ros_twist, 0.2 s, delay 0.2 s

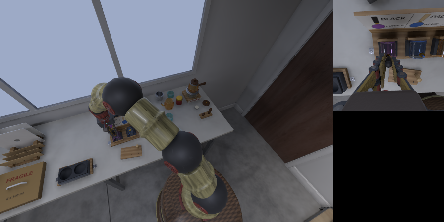R 601 319 969, 0 0 -100, -5 -100 0, 16. Base. Camera 47 166 1807, 55 -25 -80, -41 -91 1

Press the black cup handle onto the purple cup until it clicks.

twist: {linear: {x: 0.001, y: -0.001, z: -0.016}, angular: {x: 0.00, y: 0.00, z: 0.00}}
gripper: {position: 0.009}
cmd_vel: {linear: {x: 0.000, y: 0.000}, angular: {z: 0.00}}
